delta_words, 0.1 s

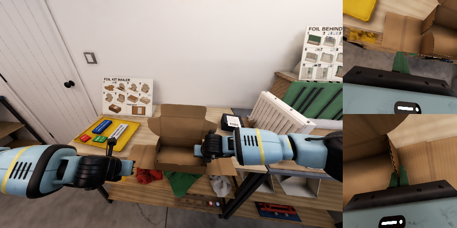R 163 533 372, 2 91 42, 100 2 -9, 2. L -180 466 281, 13 82 56, 99 -6 -14, 0. Base. Head 5 35. Camera 1401, 0 57 82, 100 0 0

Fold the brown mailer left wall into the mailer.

R right 3 down 11 near 1 tipaway 0 close 2 L down 1 away 2 tipaway 0 B500500500
